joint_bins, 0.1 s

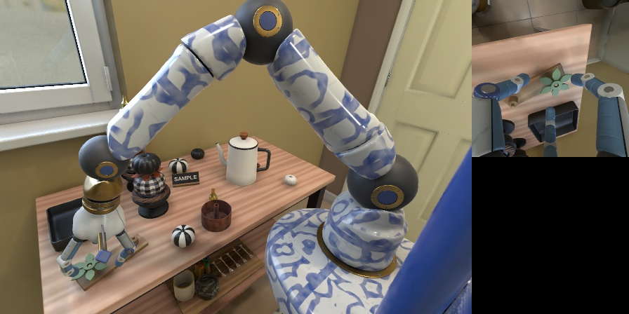R joints -34 41 27 98 -35 32 30, 388 450 826, 17 22 -96, 61 74 28, 75, tips 0 -46 146, 39 23 146, -39 22 146. Torso joints 468. Base. Camera -49 442 1258, 68 -56 -47, -62 -78 4

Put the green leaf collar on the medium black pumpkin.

127 129 127 128 128 127 128 134 128 128 128 128 128 128 128 128 128 128 128 128 128
